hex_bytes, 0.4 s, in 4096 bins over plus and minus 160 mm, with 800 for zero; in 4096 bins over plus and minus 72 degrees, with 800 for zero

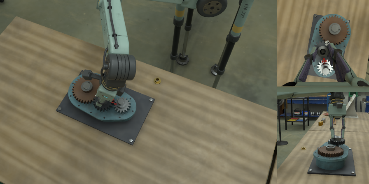R -169 814 397, -37 92 10, 27 0 96, 34. Camera 939, -5 89 45, 100 6 0

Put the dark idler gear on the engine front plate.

7D28018688037FD801CD9
